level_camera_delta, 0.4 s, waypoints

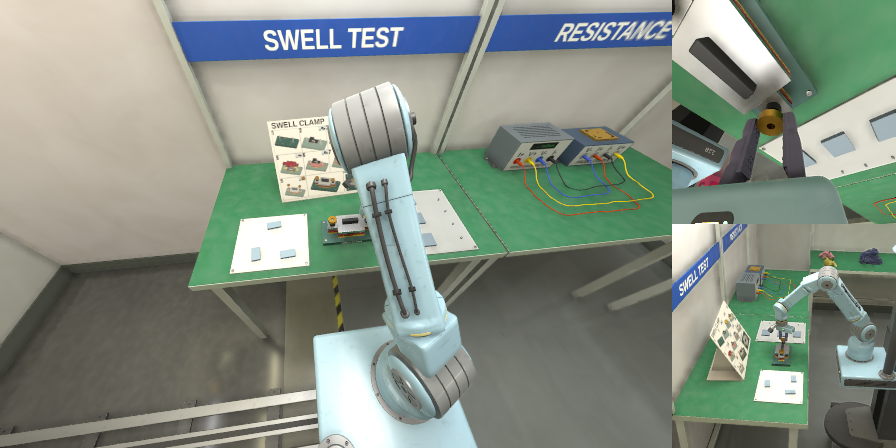R 114 556 526, -1 100 0, 32 0 95, 27. Base. Head -8 50. Camera 635, 0 76 65, 100 0 0

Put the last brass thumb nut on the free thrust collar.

R509500492500603500492 B500500500
